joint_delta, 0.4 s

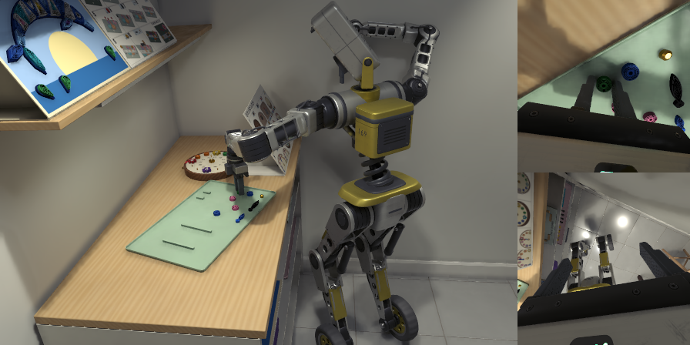R joints 137 46 -107 109 -54 98 -120, 359 -185 302, 0 0 -100, 0 -100 0, 110. L joints 88 120 -106 131 -101 76 -82, 195 447 18, 0 0 -100, -100 8 0, 29. Torso joints 388. Base. Camera -1227 981 823, 82 -36 -44, -43 -90 -7

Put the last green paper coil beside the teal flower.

L500500500500500500500491
